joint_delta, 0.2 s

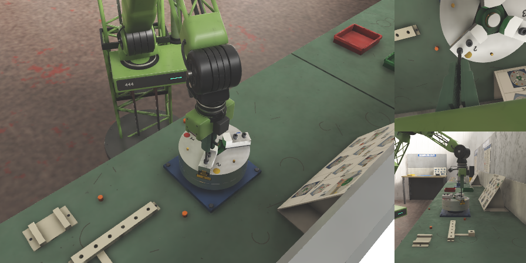R joints -6 29 91 0 59 157, 854 81 188, 0 0 -100, -49 87 0, 5. Torso joints 567. Base. Camera 1393 -103 838, -67 19 -72, 25 97 2

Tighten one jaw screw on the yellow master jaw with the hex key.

R500499499500502615495 B500500500
